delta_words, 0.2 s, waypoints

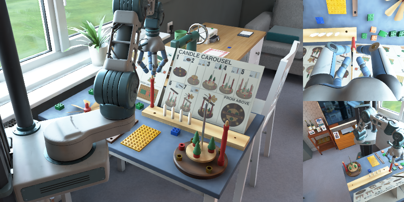R 5 536 1230, 0 100 0, -18 0 98, 32, tips 0 -25 157, 25 0 157, 0 26 157, -26 0 157. Base. Camera 757, 0 50 87, 100 0 0

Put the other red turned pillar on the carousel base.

R right 2 down 20 open 1t500500500i500500500m500500500r500500500 B500500500
